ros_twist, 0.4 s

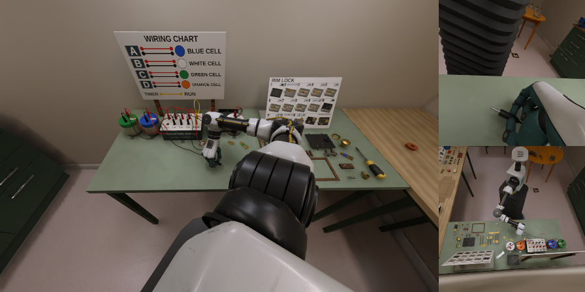R 247 -419 23, -27 1 -96, 3 100 0, 0, tips 18 36 106, 19 56 108, 6 43 66, -10 40 59, -21 40 53. Base. Head -60 50. Camera 33 -73 657, 32 -55 -77, -86 -51 0

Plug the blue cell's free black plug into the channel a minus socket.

twist: {linear: {x: 0.002, y: -0.002, z: 0.003}, angular: {x: 0.00, y: 0.00, z: 0.00}}
gripper: {position: 0.000}
thumb: {thumb_x: 0.000, thumb_y: 0.000, thumb_z: 0.000}
index: {index_x: 0.000, index_y: 0.000, index_z: 0.000}
middle: {middle_x: 0.000, middle_y: 0.003, middle_z: -0.004}
ring: {ring_x: 0.000, ring_y: 0.003, ring_z: -0.002}
little: {little_x: -0.001, little_y: 0.002, little_z: -0.004}
cmd_vel: {linear: {x: 0.000, y: 0.000}, angular: {z: 0.000}}
head: {pan: 0.00, tilt: 0.00}
